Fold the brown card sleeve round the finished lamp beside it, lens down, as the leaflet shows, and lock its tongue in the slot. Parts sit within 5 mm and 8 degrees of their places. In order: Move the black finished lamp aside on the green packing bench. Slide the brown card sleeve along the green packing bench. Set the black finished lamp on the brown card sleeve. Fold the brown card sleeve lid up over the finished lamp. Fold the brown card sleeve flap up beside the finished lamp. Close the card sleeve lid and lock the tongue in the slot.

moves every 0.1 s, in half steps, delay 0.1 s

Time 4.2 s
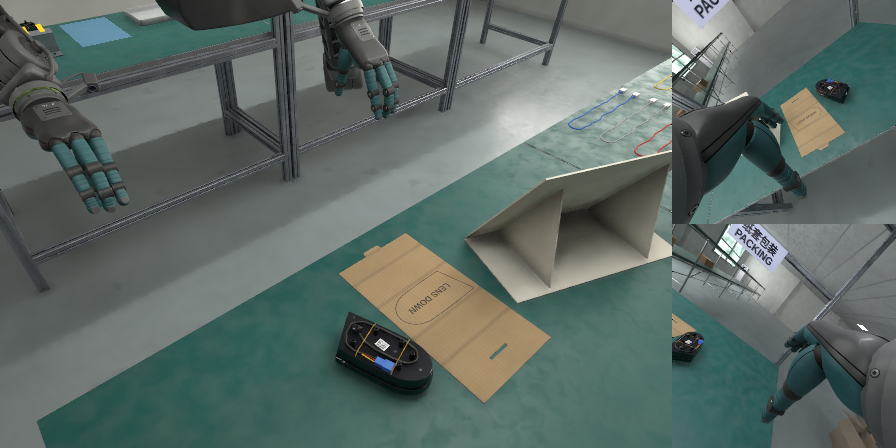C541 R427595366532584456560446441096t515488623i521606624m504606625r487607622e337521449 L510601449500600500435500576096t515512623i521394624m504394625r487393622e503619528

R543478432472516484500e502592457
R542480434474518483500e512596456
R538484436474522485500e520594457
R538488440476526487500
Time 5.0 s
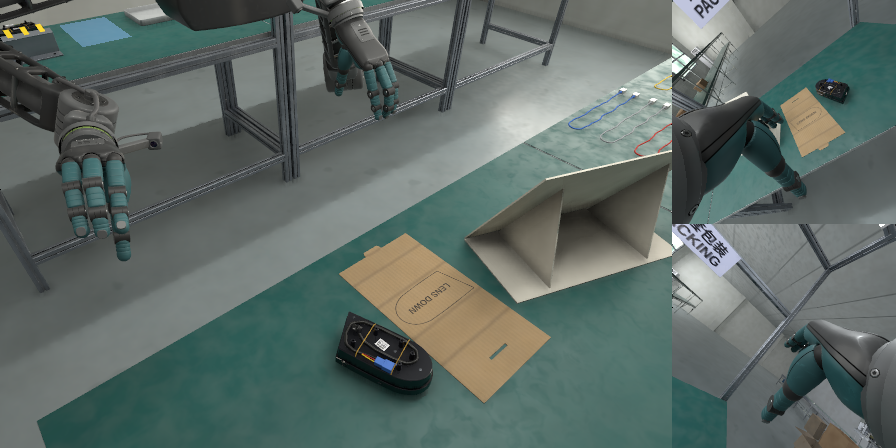C541 R444587339529557423531418452096t515488623i521606624m504606625r487607622e345559432 L510601449501600501435500576096t515512623i521394624m504394625r487393622e503619528

R549516471500532498500
R550522479504530499500
R555524487510528499500
R559528492516528498500e594564481
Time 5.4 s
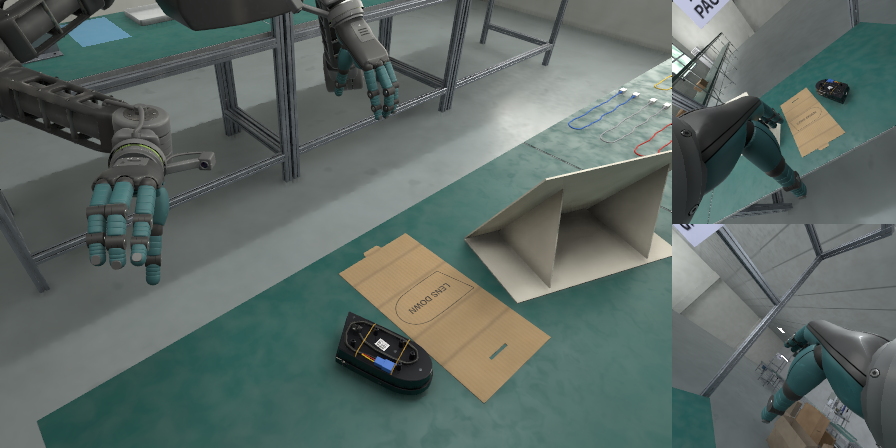C541 R453590332513556418518417447096t515488623i521606624m504606625r487607622e360576426 L510601449501600501435500576096t515512623i521394624m504394625r487393622e503619528

R566528497521526493500
R571526501524524487500
R575520504528524480500
R577516506531524476500
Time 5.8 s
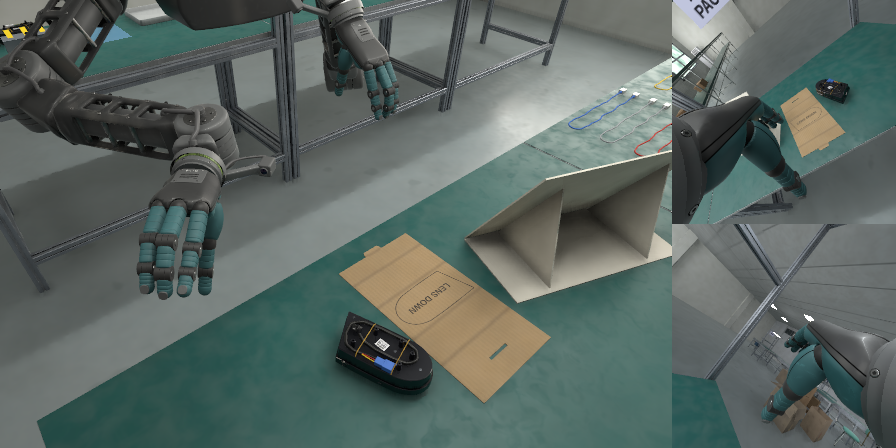C541 R465595331501566425504425434096t515488623i521606624m504606625r487607622e380587422 L510601449501600501435500576096t515512623i521394624m504394625r487393622e503619529

R582510509532522471500e608508493
R581504513532522469500e604494494
R579500518530520470500e601488499
R578498524530520472500e598486505
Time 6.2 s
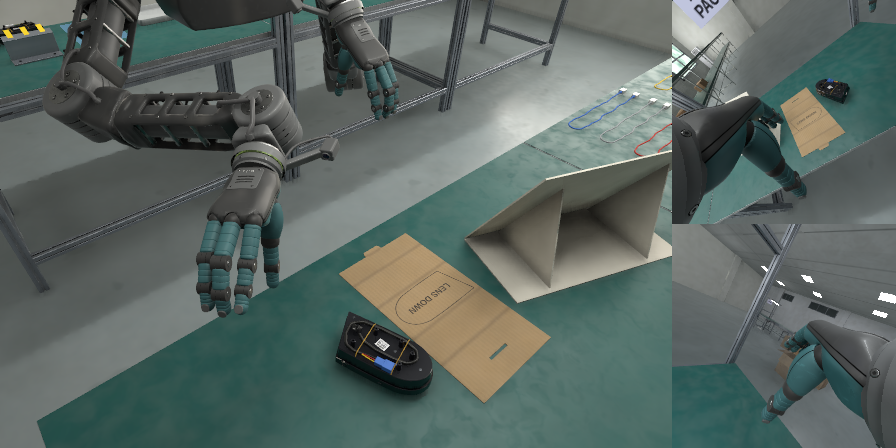C541 R482598334505581441479443420096t515488623i521606624m504606625r487607622e402589421 L510601449501600501435500576096t515512623i521394624m504394625r487393622e503619528

R577496530531518476500
R573496535530516480500
R568496537528514484500
R562496540526512486500
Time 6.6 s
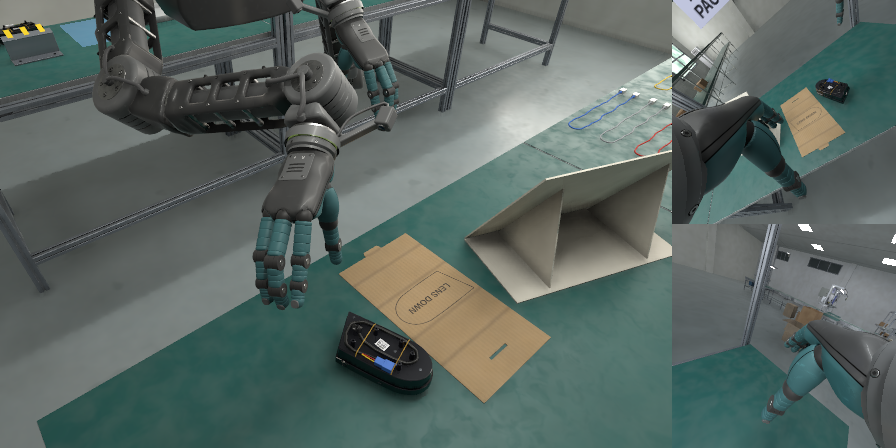C541 R497597340514590458460467415096t515488623i521606624m504606625r487607622e421586422 L510601449501600501435500576096t515512623i521394624m504394625r487393622e503619529

R558494543525508489500
R554496543523506491500
R548498544521506493500
R542496541518504496500
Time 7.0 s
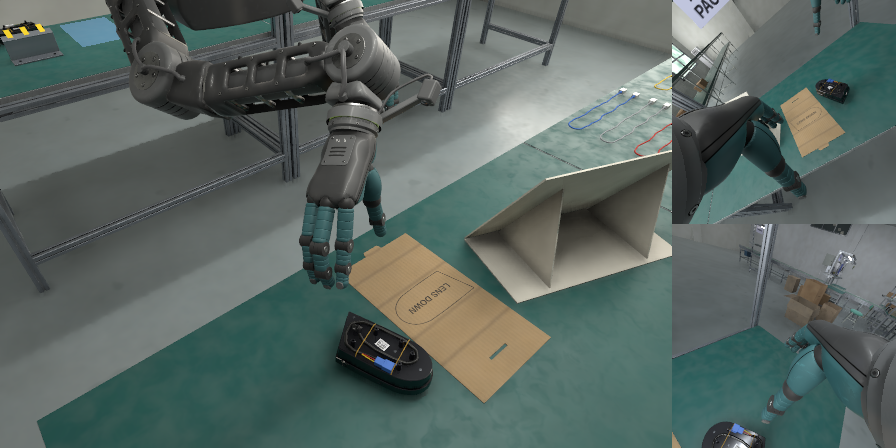C541 R510596349519595474452486413096t515488623i521606624m504606625r487607622e435581426 L510601449501600501435500576096t515512623i521394624m504394625r487393622e503619529

R535496536516502496500
R530496528514502496500
R521498523510502499500
R514498516506502499500
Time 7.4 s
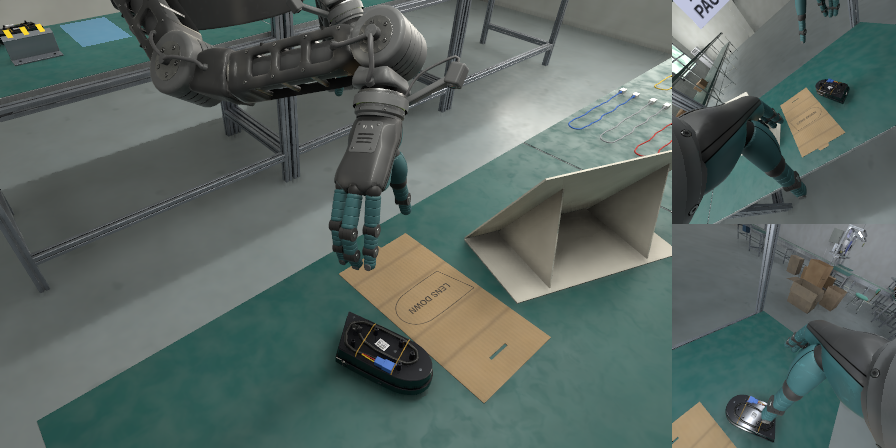C541 R517596357522596484450497414096t515488623i521606624m504606625r487607622e442578429 L510601449500600501435500576096t515512623i521394624m504394625r487393622e503619529

R507500509
hold
hold
hold
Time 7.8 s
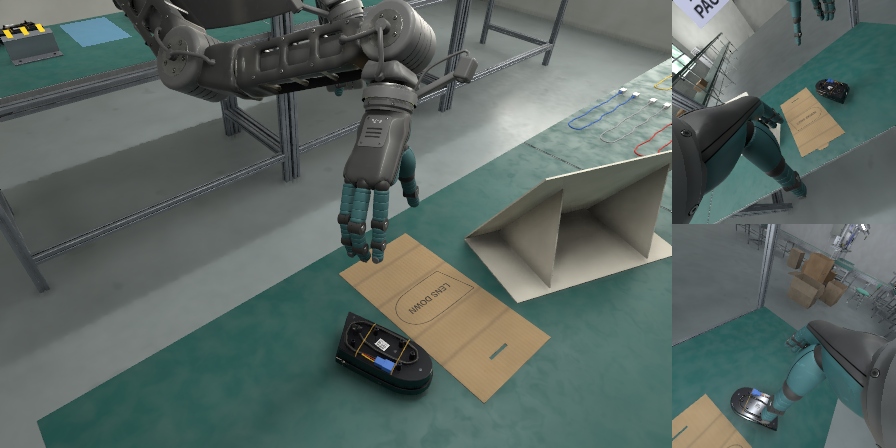C541 R519595359522597487449500414096t515488623i521606624m504606625r487607622e444577430 L510601449500600500435500576096t515512623i521394624m504394625r487393622e503619528

R500504500 L500504500
R500512500e497510496 L500512500e500512500
R500526500e497522496 L500524500e500526498
R500536500e498536498 L500536500e500538498
R500544500e500544500 L500544500e500544502
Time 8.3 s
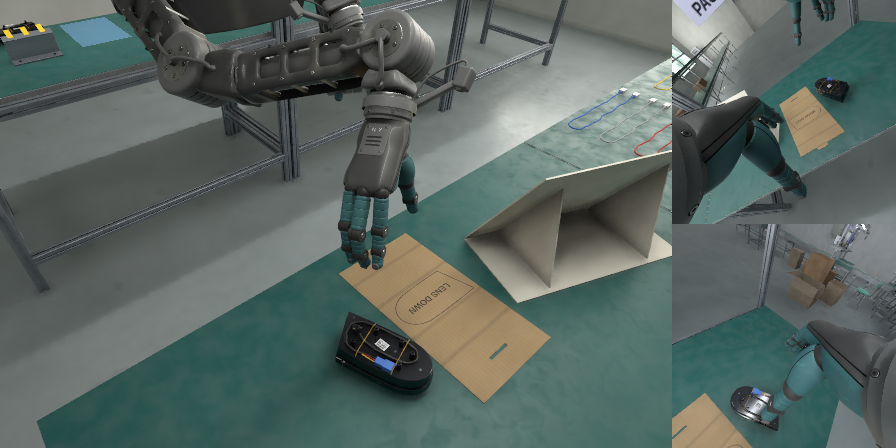C541 R519599359522597487449500414096t515488623i521606624m504606625r487607622e444579429 L510604449500600500435500576096t515512623i521394624m504394625r487393622e503621529

R500554500e498550502 L500554500e499550508
R500556500e498550500 L500554500e499548508
R500548500e498546500 L500550502e501546504
R500542500e500544500 L500544500e500544500
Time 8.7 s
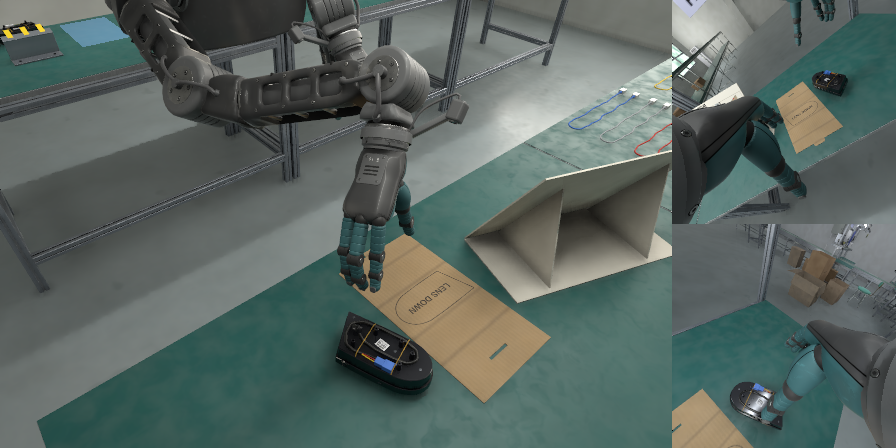C541 R519610359522597487449500414096t515488623i521606624m504606625r487607622e444588430 L510615449500600501435500576096t515512623i521394624m504394625r487393622e503631530

R500542498e500544500 L500544500e500544500
R500542500e500544500 L500540500e500542498
R500544500e500544500 L500542500e500544500
R500540500e500544500 L500540500e500542498
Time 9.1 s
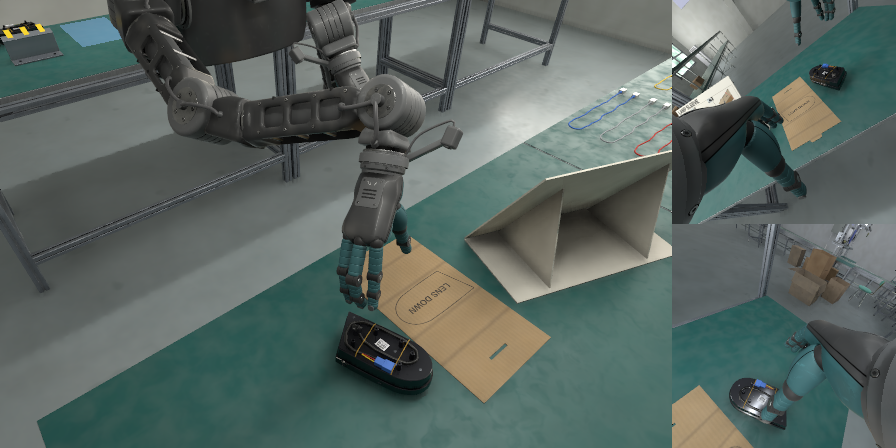C541 R519618359522597487449500414096t515488623i521606624m504606625r487607622e444597430 L510624449500600501435500576096t515512623i521394624m504394625r487393622e503640530

R500542500e500544500 L500544500e500544500
R500544500e500544500 L500544500e500544500
R500546500e500544500 L500544500e500544500
R500544500e500544500 L500544500e500544500
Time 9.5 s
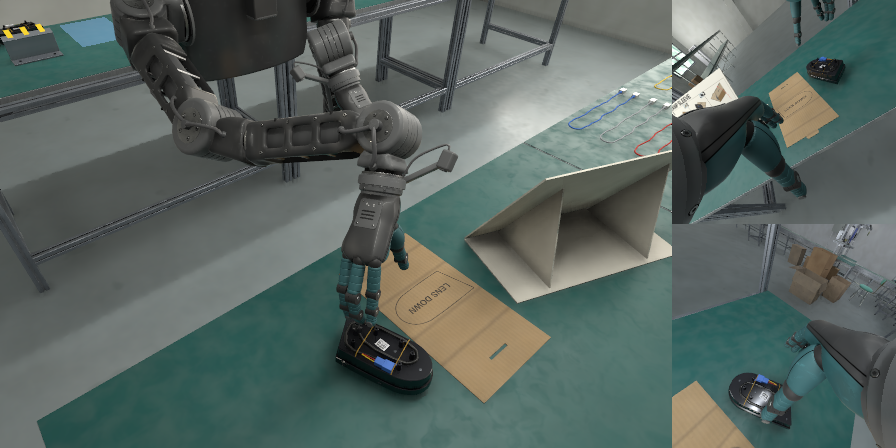C541 R519627359522597487449500414096t515488623i521606624m504606625r487607622e444606430 L510633449500600500435500576096t515512623i521394624m504394625r487393622e503648530

R500544500e500544500 L500544500e500544500
R500544500e500544500 L500544500e500544500
R500544500e500544500 L500544500e500544500
R500542500e500544500 L500542500e500544498
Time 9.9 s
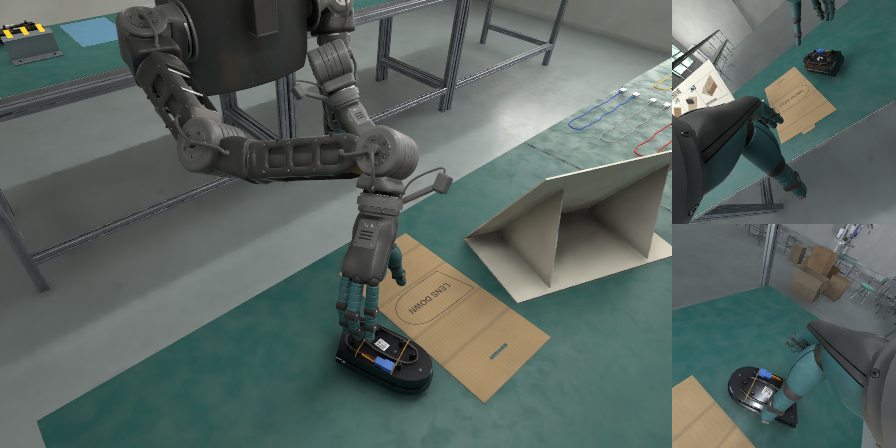C541 R519636359522597487449500414096t515488623i521606624m504606625r487607622e444615430 L510642449500600500435500576096t515512623i521394624m504394625r487393622e503657530

R500538500e500542498 L500540500e501542496
R500532500e502538498 L500532500e503540492
R500522500e500526498 L500522500e501526494
Re500512500 Le499512496
